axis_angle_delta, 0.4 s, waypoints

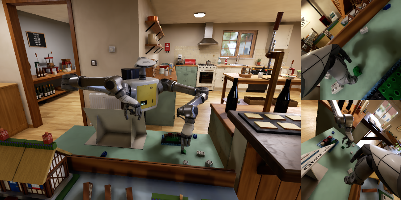R 464 -360 257, -2 -1 -100, 71 70 -2, 35, tips 13 16 134, 16 86 135, 6 47 80, -11 43 71. L 647 -97 53, -1 0 -100, -52 85 1, 33, tips 13 -17 134, 16 -85 135, 7 -47 80, -11 -43 71. Base. Camera 1192 -796 637, -75 58 -30, 61 79 0

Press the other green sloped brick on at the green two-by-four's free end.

right position: 0.0 0.0 0.0; gripper: 3.5; thumb: 0.0 0.0 0.0; index: 0.0 0.0 0.0; middle: 0.0 0.0 0.0; ring: 0.0 0.0 0.0
left position: 0.1 0.0 -0.7; rotation: 0.14 -0.96 0.24 0.7; gripper: 3.3; thumb: 0.0 -0.1 0.1; index: 0.0 0.0 0.0; middle: 0.0 0.0 0.0; ring: 0.0 0.0 0.0
base: 0.0 0.0 0.0
